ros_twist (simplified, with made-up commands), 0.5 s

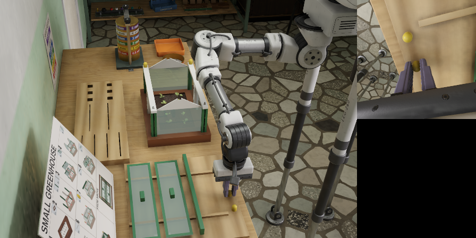R 586 343 33, 1 1 -100, 100 -2 1, 15. Base. Camera 906 1211 1013, -14 -78 -61, -99 17 1

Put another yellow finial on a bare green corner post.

twist: {linear: {x: 0.096, y: -0.146, z: 0.102}, angular: {x: -0.01, y: 0.01, z: 0.05}}
gripper: {position: 0.000}
cmd_vel: {linear: {x: 0.000, y: 0.000}, angular: {z: 0.000}}
